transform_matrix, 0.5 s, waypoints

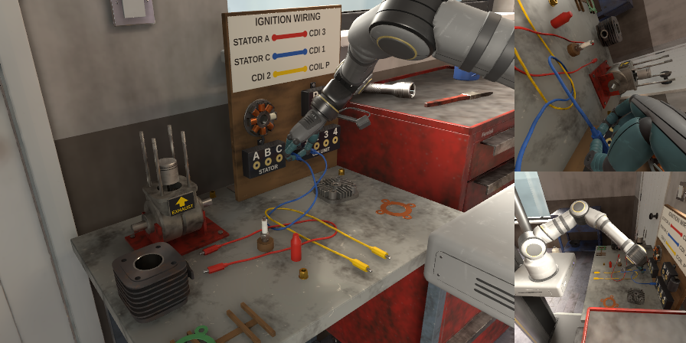R 576 65 103, 41 -2 -91, 3 100 -1, 2, tips 14 29 90, 15 49 92, 6 38 53. Base. Camera -74 629 440, 75 -53 -39, -59 -81 -5
matrix: -0.912 0.028 0.409 0.576 0.023 1.000 -0.018 0.065 -0.409 -0.007 -0.912 0.103; gripper: 0.002; thumb: 0.014 0.029 0.090; index: 0.015 0.049 0.092; middle: 0.006 0.038 0.053
base: 0.000 0.000 0.000

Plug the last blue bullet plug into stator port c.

matrix: -0.916 0.000 0.401 0.595 -0.001 1.000 -0.002 0.071 -0.401 -0.002 -0.916 0.087; gripper: 0.000; thumb: 0.015 0.035 0.087; index: 0.016 0.043 0.089; middle: 0.006 0.038 0.052
